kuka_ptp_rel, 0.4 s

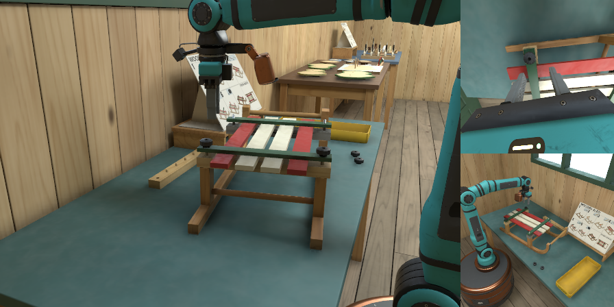R joints 9 -7 102 -1 85 161, 581 -82 263, -1 -1 -100, 17 -98 1, 47. Camera 275 813 482, 27 -91 -33, -96 -28 0

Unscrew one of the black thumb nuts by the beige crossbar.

PTP_REL {A1 -1.09, A2 0.47, A3 0.91, A4 -0.04, A5 -1.52, A6 1.32}
